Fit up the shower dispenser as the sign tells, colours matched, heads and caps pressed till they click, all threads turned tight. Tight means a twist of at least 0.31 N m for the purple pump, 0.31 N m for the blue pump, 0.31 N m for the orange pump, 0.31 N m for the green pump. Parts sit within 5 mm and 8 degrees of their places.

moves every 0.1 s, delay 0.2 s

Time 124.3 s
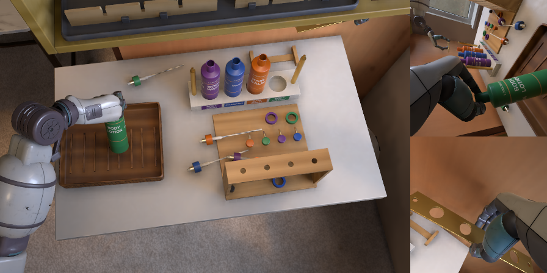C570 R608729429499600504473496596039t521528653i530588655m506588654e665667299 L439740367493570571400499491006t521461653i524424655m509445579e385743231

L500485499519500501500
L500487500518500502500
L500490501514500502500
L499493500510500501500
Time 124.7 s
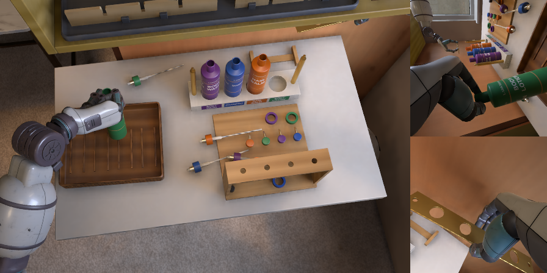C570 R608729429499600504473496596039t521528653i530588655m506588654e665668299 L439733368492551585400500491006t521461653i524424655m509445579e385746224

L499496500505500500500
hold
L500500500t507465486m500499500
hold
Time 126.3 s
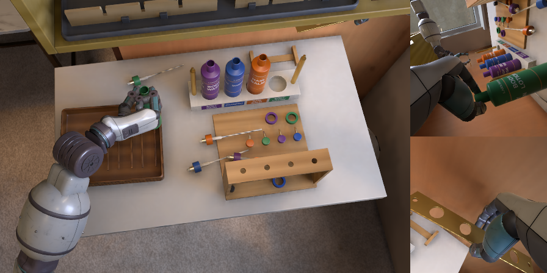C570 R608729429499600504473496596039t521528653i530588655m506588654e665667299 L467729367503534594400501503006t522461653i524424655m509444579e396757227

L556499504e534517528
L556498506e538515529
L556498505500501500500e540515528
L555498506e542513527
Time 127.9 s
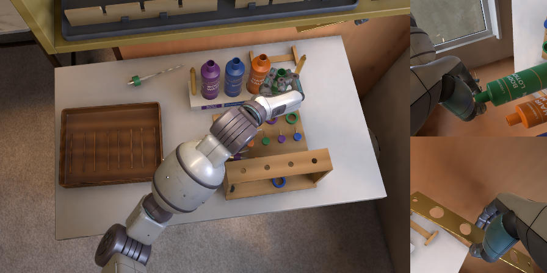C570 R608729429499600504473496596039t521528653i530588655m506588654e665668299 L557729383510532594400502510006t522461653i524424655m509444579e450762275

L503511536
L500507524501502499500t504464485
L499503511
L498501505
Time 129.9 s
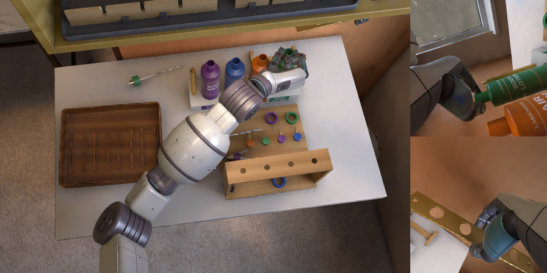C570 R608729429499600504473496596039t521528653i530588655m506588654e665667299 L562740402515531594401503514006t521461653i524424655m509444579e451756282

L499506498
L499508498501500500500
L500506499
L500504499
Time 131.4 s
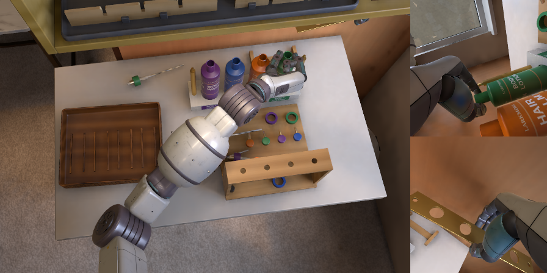C570 R608729429499600504473496596039t521528653i530588655m506588654e665667299 L562743401515530594401503514010t521463653i523421655m509444579e451757280

Lt501508500i499491499m500499504
Li499492500m500503506
Lt500504500i499496500m500500507
Lt500500501m500500507
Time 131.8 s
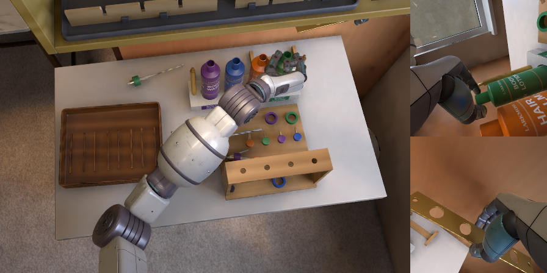C570 R608729429499600504473496596039t521528653i530588655m506588654e665667299 L562743401515530594401503514020t522470653i523414654m509445583e451757280

Li500501500m500500507
Lt500499500
hold
Lm500500502
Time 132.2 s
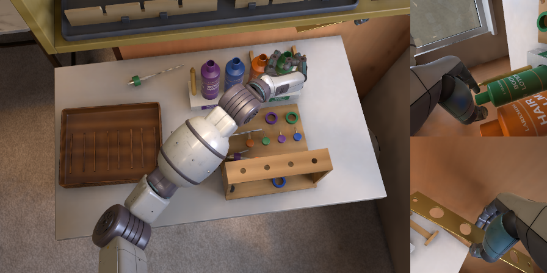C570 R608729429499600504473496596039t521528653i530588655m506588654e665667299 L562743401515530594401503514020t522470653i522414654m509446592e451757280

hold
L500496500
L500490500
L495479498499499498500
L487469494496497496500e499500500
R496498498 L476465489492494494500e495501498
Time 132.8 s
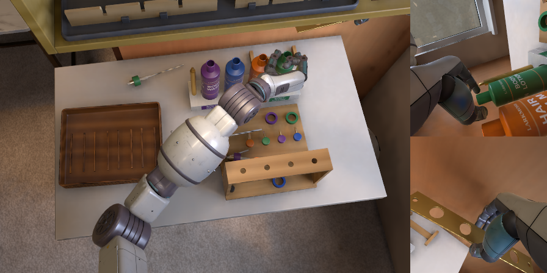C570 R608729429499600504473496596039t521528653i530588655m506588654e665667299 L562741401515530594401503514020t522470653i522414654m509446593e450756281

R490498496500501500500 L467469485488492493500e481496498
R478497492501502500500 L460475483486491491500e476495495
R465497489501503500500 L456478484486490490500
R454496485501503500500 L455482483486490490500
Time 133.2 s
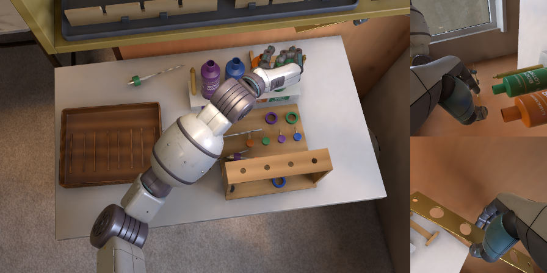C570 R607729429499600504473496596039t521528653i530588655m506588654e665667299 L554730397511538592401512507020t522470653i522414654m509446593e447756280

R450497483500503500500e490494509 L454486483486490491500
R448497483500503501500e489493509 L451490483485490491500
R448498483500503501500e486494512 L449493484485490490500
R449499482e485495512 L447496484485490490500
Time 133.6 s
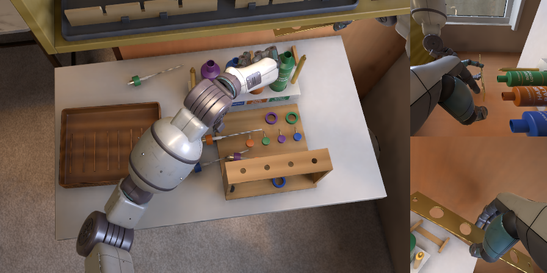C570 R591728423499600505478495597039t521528653i530588655m506588654e663666301 L536723390505554584404525490020t522470653i522414654m509446593e439756276

R449500481500501500500e484497513 L446500484485490490500
R449499481500501500500e482497514 L445499484486490491500
R449503480500501500500e480498515 L445504484485490491500
R450504480500501500500e480498514 L444502486486490491500
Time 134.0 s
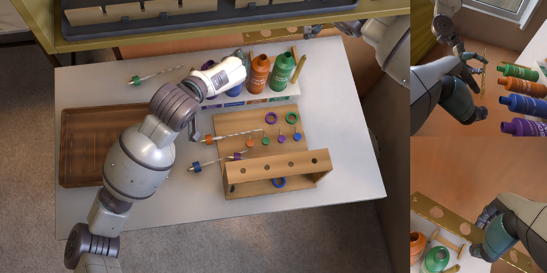C570 R570728416498600506481494598039t521528653i530588655m506588654e657663305 L515721383503569572410534471020t522470653i522414654m509446593e431758270

R452506478500502500500e479499514 L444502487485490490500
R455513475500503500500e481503513 L444504487485490490500
R459514474500503501500e480504513 L444504488485490490500
R467514478500502501500e484504510 L444506488485490491500
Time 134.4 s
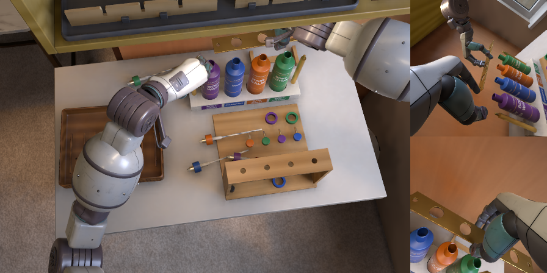C570 R547731406498600506483494598039t521528653i530588655m506588654e647664312 L490723375506583555422538450020t522470653i522414654m509446593e419758260

R477509484500501500500 L445505490486491491500
R488505491500501500500 L445506491486491491500
L447507491486491491500
R499500499 L455505493488492493500
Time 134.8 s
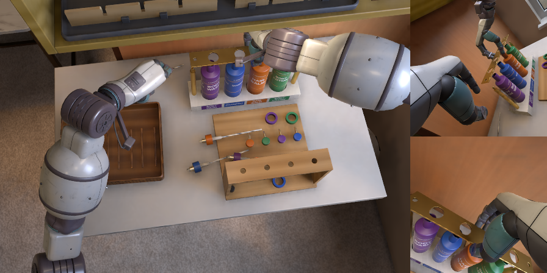C570 R536735399498600506486493599039t521528653i530588655m506588654e642665315 L470725371510591541433537435020t522470653i522414654m509446593e412757254

L468504495491494495500e491497494
L482502497495496497500
L493501499
L498499500
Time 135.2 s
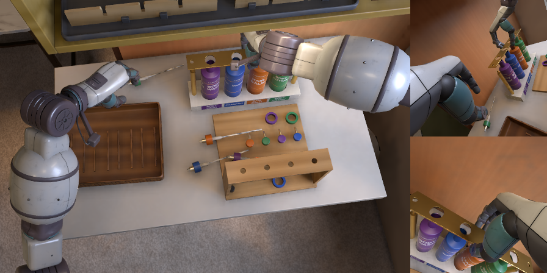C570 R535737398498600506487494599039t521528653i530588655m506588654e642666316 L451728367518595526446532422020t522470653i522414654m509446593e405755249

hold
hold
hold
R500502499
R500506499499500499500
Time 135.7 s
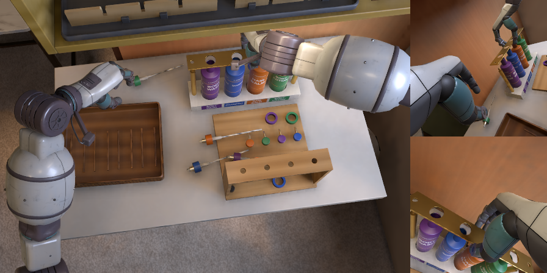C570 R535736398498600506487494599039t521528653i530588655m506588654e642665316 L450728367518595526446531422020t522470653i522414654m509446593e405755248

R500508499
R499507499
R500507499
R500506500
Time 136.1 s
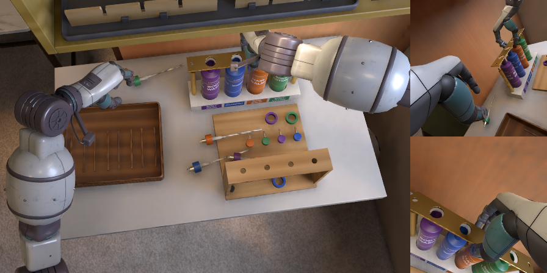C570 R535739398499600505487495599039t521528653i530588655m506588654e641666316 L450728367518595526446531422020t522470653i522414654m509446593e405755249

hold
R500500500
hold
hold
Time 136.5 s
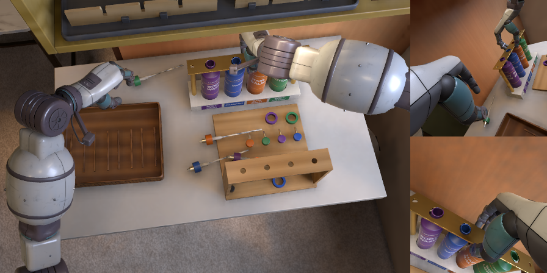C570 R535742398499600505487495599039t521528653i530588655m506588654e641668316 L450728367518595526446531422020t522470653i522414654m509446593e405755249

R500499499500500499500
R500498500500501498500
R500498500500501497500
R500499500500501497500
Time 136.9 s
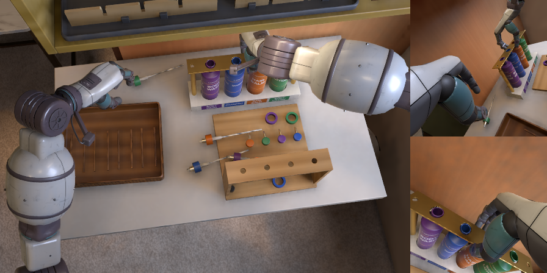C570 R535742398499600505487495599039t521528653i530588655m506588654e641668316 L450728367518595526446531422020t522470653i522414654m509446593e405755249

R500500500500500498500e496495502
hold
hold
hold
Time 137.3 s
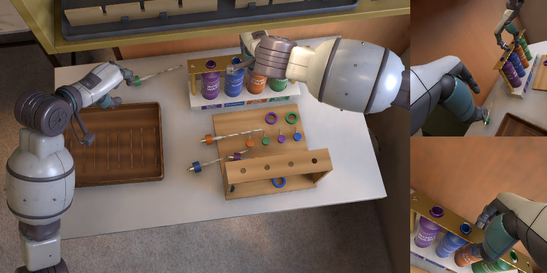C570 R535742398503600505488495599039t521528653i530588655m506588654e639667317 L450728367518595526446531422020t522470653i522414654m509446593e405755249

hold
hold
R499501499500500501500
R499503499500500502500
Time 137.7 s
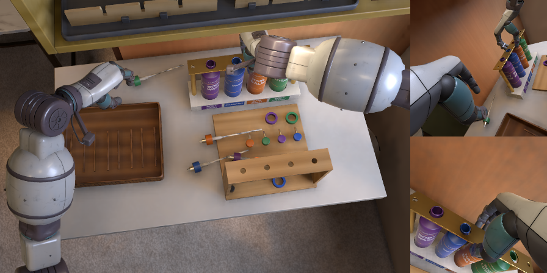C570 R535742398503600505487495599039t521528653i530588655m506588654e639666317 L450728367518595526446531422020t522470653i522414654m509446593e405755249

R500506499500500503500
R500506500
R500507500
R500507500
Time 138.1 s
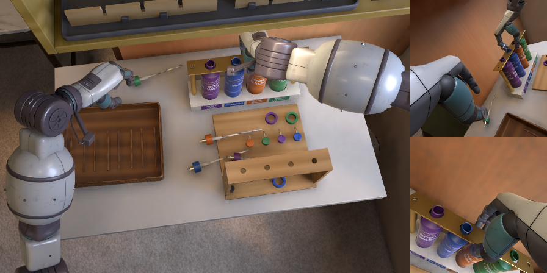C570 R535744398500600505487495599039t521528653i530588655m506588654e640668317 L450728367518595526446531422020t522470653i522414654m509446593e405755249

R500507500
R500506500
hold
hold
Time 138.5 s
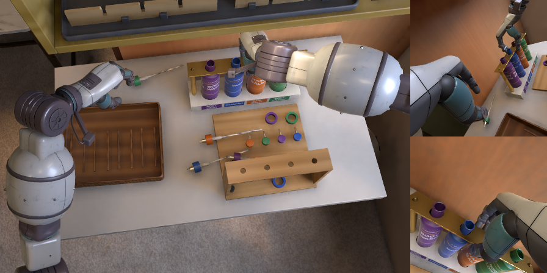C570 R534747398500600505487495599039t521528653i530588655m506588654e640670317 L450728367518595526446531422020t522470653i522414654m509446593e405755249

hold
R500501500t503528492i499481495m501490497
Rt501510498i500493499m500497499
Rt500499500i501500500m500501500
Ri500501500
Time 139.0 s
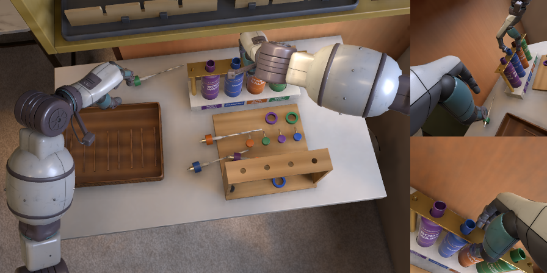C570 R534747398500600505487495599040t521527653i529588655m506589654e640671317 L450728367518595526446531422020t522470653i522414654m509446593e405755249

Rm500501500
Rt500500499i500501500m500501500
Rt500498500i500503500m500503500
Rt500493500i500506500m500506500
R500500500t500494501m500505500 L500500500
Rt500497501i500502500m500502500
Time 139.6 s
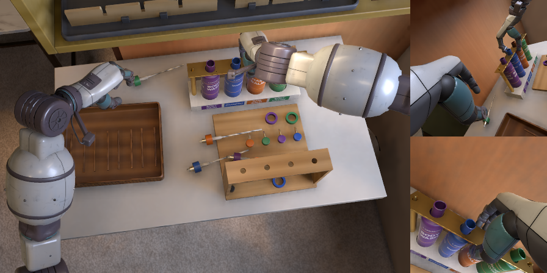C570 R535748398500600505487495599047t521524653i530592655m506592655e640671317 L450728367518595526446531422020t522470653i522414654m509446593e405755249

Rt500501500m500499500
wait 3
R500499500
R500493500
R500486500e501491499
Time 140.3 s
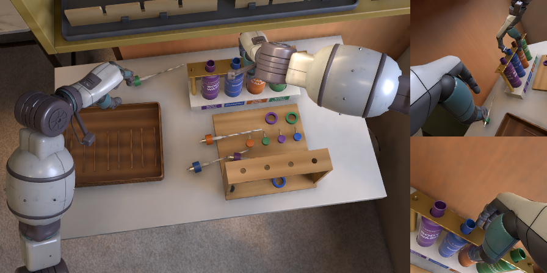C570 R534748398500600505487495599053t521521653i530595655m506595655e640671317 L450728367518595526446531422020t522470653i522414654m509446593e405755249

R500479500e502487498
R500477500e502487498
R500479499e502490498
R500483500e503493498
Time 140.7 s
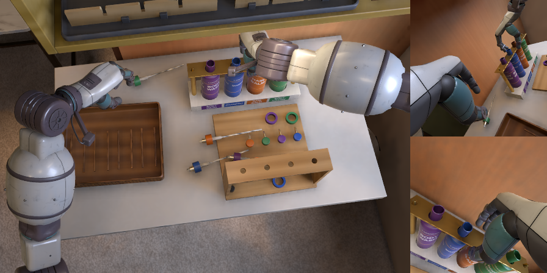C570 R535743398500600505487495599053t521521653i530595655m506595655e640668317 L450728367518595526446531422020t522470653i522414654m509446593e405755249

R500490500e501495499
R501497500e500498500
Re500498500
hold
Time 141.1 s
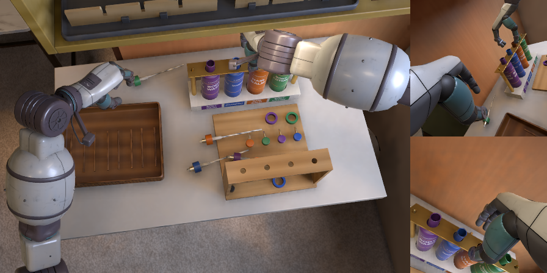C570 R535736398500600505487495599053t521521653i530595655m506595655e641664316 L450728367518595526446531422020t522470653i522414654m509446593e405755248

hold
hold
hold
Rt500499500i500501500m500499499
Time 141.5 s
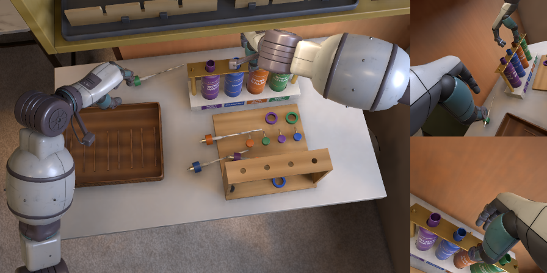C570 R535736398500600505487495599053t521521653i530595655m506595655e641664316 L450728367518595526446531422020t522470653i522414654m509446593e405755249

Rt500492502i498510502m500488494
Rt500479502i495522501m501472476
Rt500472500i493525499m502465454
Rt500475497i494522496m502476450
Rm502490467
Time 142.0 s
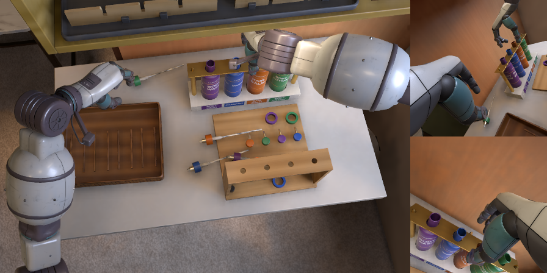C570 R535736398500600505487495599069t521501655i525617656m507564627e641664316 L450728367518595526446531422020t522470653i522414654m509446593e405755249

Ri499506498m501498488
Rm500499495
hold
Rm500500498
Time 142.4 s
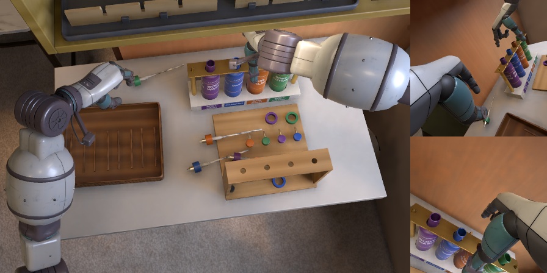C570 R535736398500600505487495599084t521487652i522629653m508555595e641664316 L450728367518595526446531422020t522470653i522414654m509446593e405755249

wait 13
R500500500500499500500t500504501i500497501
R502500497500497500500t500508501i500490502
R505500494500494501500t500510501i500487502
R510500488499489502500t500510500i500488500
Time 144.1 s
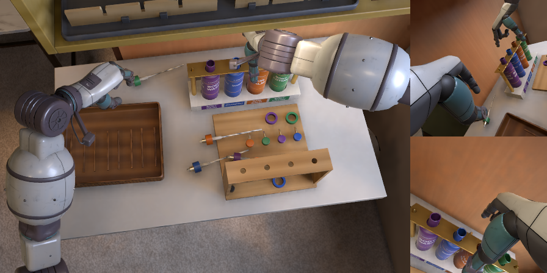C570 R535736398500600505486495599081t521489653i522627653m508555593e641664316 L450728367518595526446531422020t522470653i522414654m509446593e405755249

R514500483498485502500t500510500i500490500
R517501480498482503500t500511500i500490500
R517502479498480503500t500511500i500490500e531501478
R517504478498480503500t500511500i500489500
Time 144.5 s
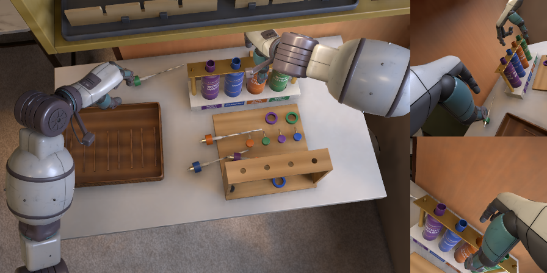C570 R540736391497600503467496594057t521504653i522609655m508555593e651666310 L450728367518595526446531422020t522470653i522414654m509446593e405755249

R517504477497480503500t500511500i500489500
R518507476497480503500t500510500i500489500
R519508475497480502500t500510500i500490500
R521511474497481502500t500509500i501490500
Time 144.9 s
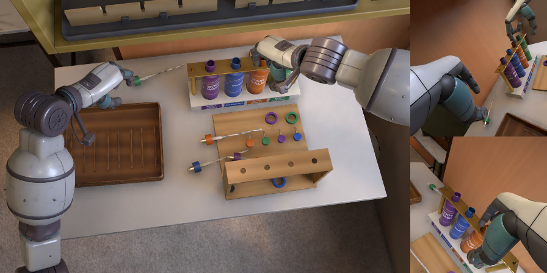C570 R545737383493600500446497584039t521516653i522597655m508555593e660666303 L450728367518595526446531422020t522470653i522414654m509446593e405755248

R521514472496481502500t500509500i500495500
R521518472496480502500t500509500i501494500e517510482
R520521473496480501500t500502499i500494499
R520524474496480501500t501513497i502482496m500500497
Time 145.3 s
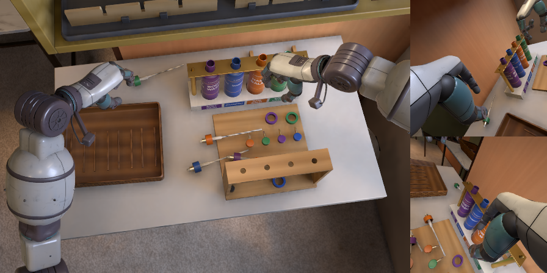C570 R553742372492599494425497566022t521528653i522587655m509555593e669670295 L450728367518595526446531422020t522470653i522414654m509446593e405755248

R520528475495480501500t500501500i500499500m500500501
R521529477495480501500t500502500i500499500m500500501
R520530477495480501500t501512497i502491497m500500498
R520531477495480501500t500499501i500504501m500500501
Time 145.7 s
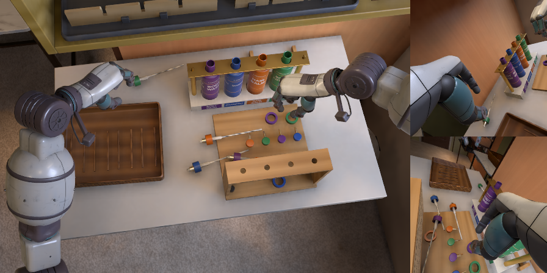C570 R563753360493599487408499540012t522534652i523578654m509554593e675677288 L450728367518595526446531422020t522470653i522414654m509446593e405755248

R519531477496481501500m500500501e502514497
R519531478496481501500i498510502e500512499
R519531478496480501500e498513501
R519530478495481501500i499501500e497512502
